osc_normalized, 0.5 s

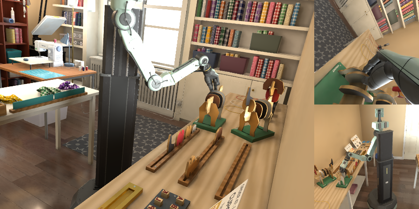R -67 646 225, 24 33 -91, -79 62 2, 3, tips 19 43 149, 30 64 150, 7 65 150, -13 52 68. Base. Camera 1537 -10 632, -94 16 -31, 13 99 11

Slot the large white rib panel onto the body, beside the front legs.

[0.005, -0.004, 0.017, 0.000, 0.000, 0.000, 0.90, -0.023, -0.171, 0.058, 0.017, 0.098, 0.038, 0.003, 0.077, 0.037, 0.000, 0.000, 0.000, 0.000, 0.000, 0.000]
